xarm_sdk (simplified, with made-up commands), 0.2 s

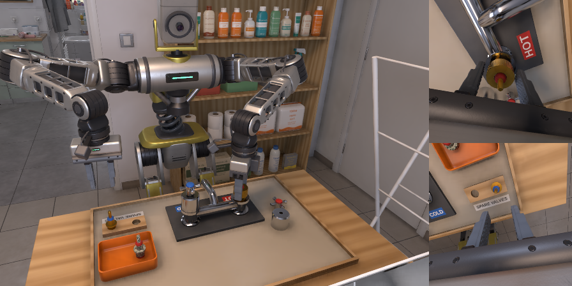R 430 -301 995, 0 0 -100, -10 -100 0, 36. L 491 63 929, 0 0 -100, -79 62 0, 52. Base. Camera 1138 -274 1437, -84 33 -44, 35 94 2
right.set_servo_cartesian([429.7, -301.2, 994.7, 179.9, 0.2, -5.5])
right.set_gripper_position(278)
left.set_servo_cartesian([491.0, 63.0, 929.4, -179.9, -0.1, -128.0])
left.set_gripper_position(404)
base.move(0.0, 0.0, 0.0)

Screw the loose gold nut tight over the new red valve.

left.set_servo_cartesian([491.1, 63.0, 929.7, -180.2, -0.1, -104.2])
base.move(-0.2, 0.0, 0.0)
